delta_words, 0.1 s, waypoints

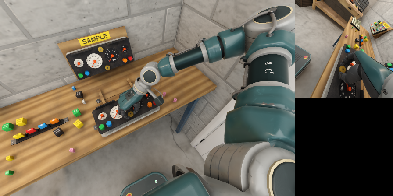R -75 520 276, 0 100 0, -92 0 -40, 17, tips 15 31 124, 24 64 125, 6 63 125, -10 42 56, -22 42 51. Base. Camera 585, 0 82 57, 100 0 0

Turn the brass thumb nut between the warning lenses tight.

R near 1 cw 11 close 14t501509498i499496499m500496499r500502499l501499501 B500500500
